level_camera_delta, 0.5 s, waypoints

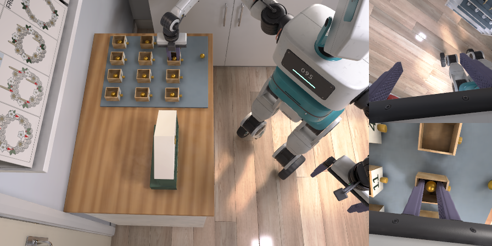R -93 1248 861, 0 100 0, 100 0 -3, 27. L 414 943 169, 0 100 0, -65 0 76, 128. Base. Camera 2126, -3 92 39, 100 3 0

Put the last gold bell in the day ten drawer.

R503463501500499500500 L500500500 B500500501
